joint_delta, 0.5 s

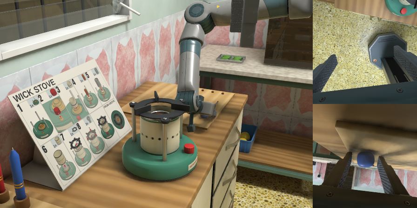R joints 81 19 -135 94 90 -103 14, 438 -338 876, -33 -81 -49, 92 -38 0, 58. L joints 122 55 -88 122 -59 103 -108, 435 274 1318, 0 0 -100, 0 -100 0, 128. Torso joints 825. Base. Camera 563 993 1455, 6 -92 -38, -100 -6 0

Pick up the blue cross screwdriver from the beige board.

R501502501501500502497479 B500500500
